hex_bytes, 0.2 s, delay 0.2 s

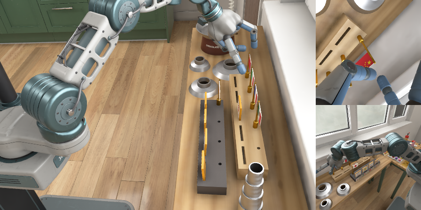R 222 555 899, 57 82 -1, 81 -57 -14, 12, tips 0 7 146, 124 0 137, 0 39 158, -126 0 136. Camera 729, -7 65 76, 99 10 0

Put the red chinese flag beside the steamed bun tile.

7F37D28D48018117E8EC6800800800800800800800800800800800800
